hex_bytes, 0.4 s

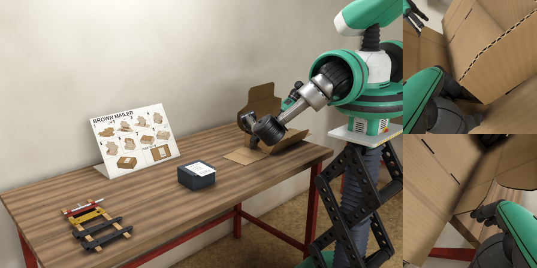R 461 656 1992, -17 95 26, -75 4 -66, 96, tips 15 -13 123, 21 105 124, 4 107 125, -13 107 122, -28 105 102. L 247 690 1698, -22 95 22, -69 1 -72, 0, tips 18 -36 124, 21 -48 125, 5 -50 123, -12 -51 120, -27 -49 109. Base. Camera 1559, -1 34 94, 100 3 0

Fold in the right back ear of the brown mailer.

A8591A78D800800800000800800800800800800800800800800800800800800800800800800800800800FFF800800800800800800800800800800800800800800800800800800
